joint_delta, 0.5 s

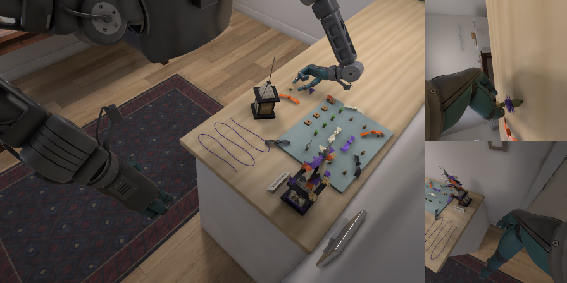R joints 24 122 -41 132 128 -45 14, 311 -353 1115, -44 39 -81, 89 10 -44, 96, tips 15 -12 123, 21 106 124, 4 106 125, -13 107 122. L joints 22 69 -64 73 98 -108 129, 196 477 831, -41 -71 -57, 87 -50 0, 20, tips 15 -22 124, 15 -71 125, 6 -43 75, -10 -40 67. Torso joints 451. Base. Camera 606 -457 1612, -44 43 -79, 69 72 1

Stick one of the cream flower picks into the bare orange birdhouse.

R500500501500500500501500t500500500r500500500 L479496496530505529528500t500500500i500500500m500500501r500500500
